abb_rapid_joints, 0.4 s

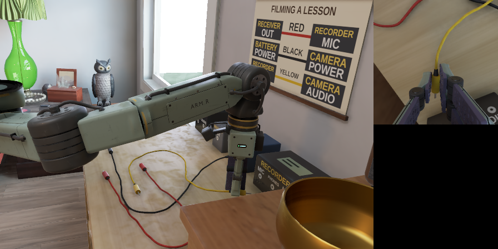R joints 79 103 -81 76 101 -101 36, 679 -380 864, 1 0 -100, 60 80 1, 11. Torso joints 521. Base. Camera 245 -853 1241, 49 80 -35, 86 -51 5
MoveAbsJ [79.1,103.1,-80.6,75.6,100.6,-101.5,35.6], vmax, fine, tool0;
g_MoveTo 11.5;
Set_torso [521.3];
Set_base [0.0,0.0,0.0];

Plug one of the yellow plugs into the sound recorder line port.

MoveAbsJ [73.0,101.5,-80.9,61.3,95.9,-101.8,5.2], vmax, fine, tool0;
g_MoveTo 0.0;
Set_base [0.2,-0.1,0.0];
